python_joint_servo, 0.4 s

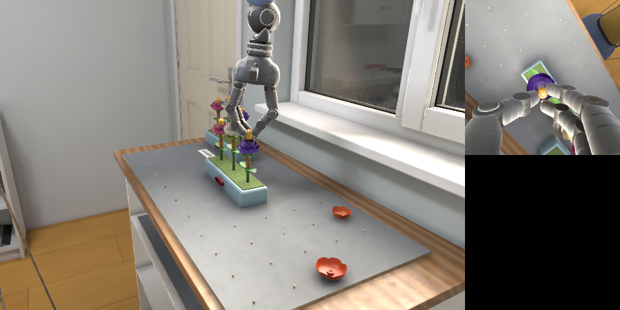R joints 113 31 -126 106 -63 19 23, 722 -176 210, -12 1 -99, -75 66 10, 4, tips 0 -16 176, 15 14 178, -15 8 176. Torso joints 796. Base. Camera 262 -943 469, 44 83 -35, 88 -47 0
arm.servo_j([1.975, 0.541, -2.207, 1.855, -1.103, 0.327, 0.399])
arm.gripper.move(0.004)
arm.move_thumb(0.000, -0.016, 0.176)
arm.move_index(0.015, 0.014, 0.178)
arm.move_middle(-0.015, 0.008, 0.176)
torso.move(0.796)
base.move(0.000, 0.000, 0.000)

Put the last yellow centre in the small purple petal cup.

arm.servo_j([1.974, 0.536, -2.209, 1.856, -1.107, 0.319, 0.404])
arm.gripper.move(0.000)
arm.move_thumb(0.000, -0.012, 0.175)
arm.move_index(0.015, 0.009, 0.177)
